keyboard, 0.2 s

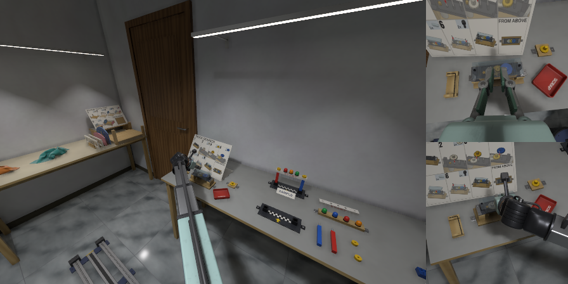R -110 610 933, 46 64 61, 79 0 -61, 13. Camera 771, 0 40 92, 100 0 0

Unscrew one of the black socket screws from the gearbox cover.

> f1 w2 i3 e6 j5
